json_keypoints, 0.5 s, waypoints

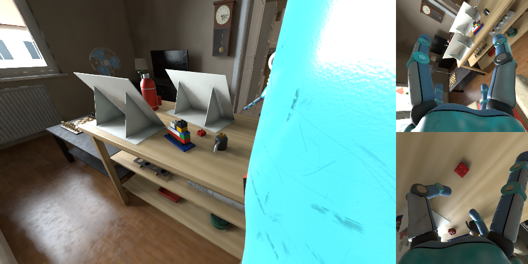R 134 -704 107, 0 0 -100, 10 100 0, 48, tips 0 -33 116, 96 0 108, 0 29 111, -96 0 109. L 420 310 407, 13 -96 -26, -96 -7 -26, 126, tips 0 73 123, 73 0 123, 0 -73 123, -73 0 123. Base. Head -60 30. Camera 121 -78 339, 44 -75 -50, -86 -51 0
{"right": {"points": [133.5, -703.5, 227.2, 130.5, -737.6, 107.2, 137.0, -669.6, 107.2], "thumb": [0.0, -33.0, 115.6], "index": [96.4, 0.0, 108.4], "middle": [0.0, 28.7, 111.1], "ring": [-96.0, 0.0, 108.8]}, "left": {"points": [404.3, 425.3, 437.7, 349.8, 305.7, 388.2, 490.7, 315.2, 425.6], "thumb": [0.0, 72.7, 123.1], "index": [72.8, 0.0, 123.1], "middle": [0.0, -72.8, 123.1], "ring": [-72.8, 0.0, 123.1]}, "base": [0.0, 0.0, 0.000], "head": [-1.041, 0.528]}

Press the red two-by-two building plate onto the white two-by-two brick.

{"right": {"points": [105.7, -727.4, 162.5, 102.7, -761.7, 42.7, 107.4, -694.3, 42.3], "thumb": [0.0, -30.6, 111.5], "index": [96.7, 0.0, 108.0], "middle": [0.0, 30.3, 111.4], "ring": [-95.9, 0.0, 107.9]}, "left": {"points": [404.4, 425.1, 437.7, 350.0, 305.4, 388.1, 490.9, 315.0, 425.6]}, "base": [0.0, -0.1, 0.000], "head": [-1.040, 0.528]}
